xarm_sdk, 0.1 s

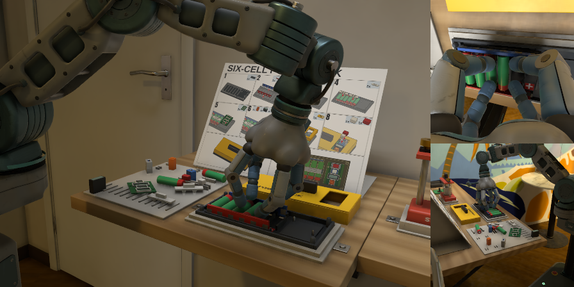R 367 -411 841, 9 28 -96, -89 -41 -20, 35, tips 0 -27 157, 27 0 157, 0 27 157, -27 0 157. Base. Camera -248 -485 1095, 94 23 -24, 24 -97 2
arm.set_servo_cartesian([366.6, -411.0, 841.4, -168.1, 12.4, -62.4])
arm.set_gripper_position(186)
arm.move_thumb(0.0, -27.0, 156.6)
arm.move_index(27.0, 0.0, 156.8)
arm.move_middle(0.0, 27.1, 156.9)
arm.move_ring(-27.3, 0.0, 156.9)
base.move(0.0, 0.0, 0.0)

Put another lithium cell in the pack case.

arm.set_servo_cartesian([368.6, -407.6, 846.8, -168.4, 12.4, -62.4])
arm.set_gripper_position(195)
arm.move_thumb(0.0, -28.1, 157.1)
arm.move_index(27.4, 0.0, 156.8)
arm.move_middle(0.0, 27.1, 156.8)
arm.move_ring(-27.6, 0.0, 156.9)
